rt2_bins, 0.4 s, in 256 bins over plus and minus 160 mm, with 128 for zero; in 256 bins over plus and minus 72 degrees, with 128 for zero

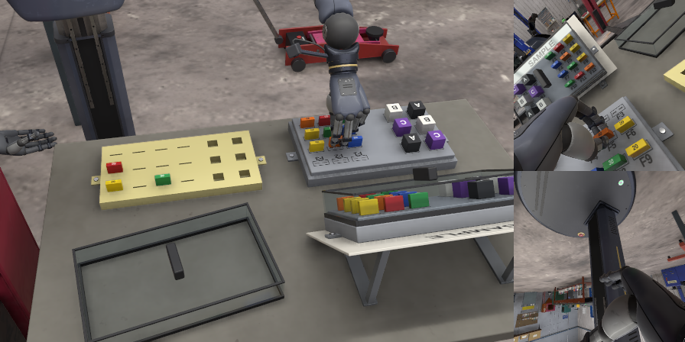R 59 -172 683, 5 98 20, -57 19 -80, 96, tips 15 -12 123, 21 106 124, 4 106 125, -13 107 122, -28 104 102. L 545 491 929, 4 -2 -100, -99 14 -5, 4, tips 15 -37 124, 23 -56 125, 5 -56 125, -10 -43 56, -22 -42 51. Base. Camera 1305 79 1666, -68 21 -70, 29 96 0

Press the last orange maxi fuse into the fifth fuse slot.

0 128 128 128 128 128 128 0 128 128 128 128 128 128 128 128 128 128 128 128 128 128 128 128 128 117 128 128 128 255 128 128 128 128 128 128 128 128 128 128 128 128 128 128 128 128 128 128
